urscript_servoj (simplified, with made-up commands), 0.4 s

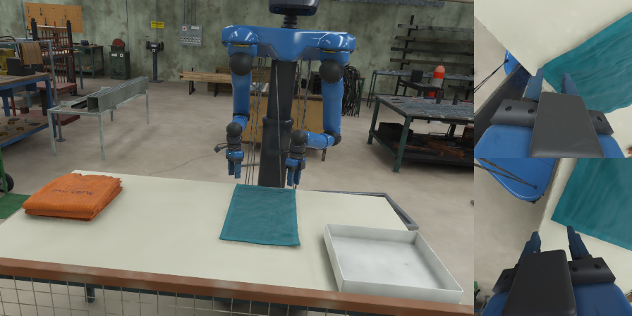R joints 2 -40 138 4 -92 -124, 223 -205 61, 11 7 -99, 84 53 13, 55. L joints -40 -23 129 -3 -103 85, 257 83 60, 8 0 -100, 71 -70 6, 39. Torso joints 713. Base. Camera 1819 -110 736, -94 -5 -35, -8 99 6
right: servoj([0.0396, -0.6900, 2.4054, 0.0747, -1.6034, -2.1666])
right: rq_move(106)
left: servoj([-0.6912, -0.4019, 2.2585, -0.0483, -1.7955, 1.4757])
left: rq_move(149)
set_torso([0.713])
set_base([0.000, 0.000, 0.0000])

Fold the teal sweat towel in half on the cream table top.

left: servoj([-0.6860, -0.4021, 2.2891, -0.0668, -1.8070, 1.4602])
left: rq_move(147)
set_base([0.000, 0.000, 0.0002])
